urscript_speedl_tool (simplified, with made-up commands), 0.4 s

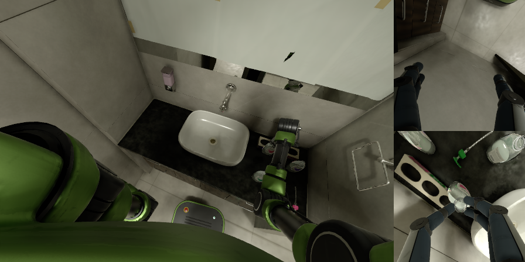R 467 758 384, -1 100 0, -89 -1 -45, 14, tips 0 -15 145, 12 16 147, -12 15 146. L -551 833 172, -17 98 11, -5 10 -99, 126, tips 0 75 145, 12 -74 147, -12 -74 146. Base. Camera 955, 0 85 52, 100 0 0

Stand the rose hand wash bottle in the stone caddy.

right: speedl(in_tool([0.068, -0.175, 0.005, 0.00, 0.00, 0.00]), a=5)
right: rq_move(254)
right: set_thumb([0.000, 0.000, 0.000])
right: set_index([0.000, -0.003, -0.002])
right: set_middle([0.000, 0.000, 0.000])
left: speedl(in_tool([0.000, 0.000, 0.000, 0.00, 0.00, 0.00]), a=5)
left: rq_move(0)
left: set_thumb([0.000, 0.000, 0.000])
left: set_index([0.000, 0.000, 0.000])
left: set_middle([0.000, 0.000, 0.000])
set_base([0.000, 0.000, 0.000])
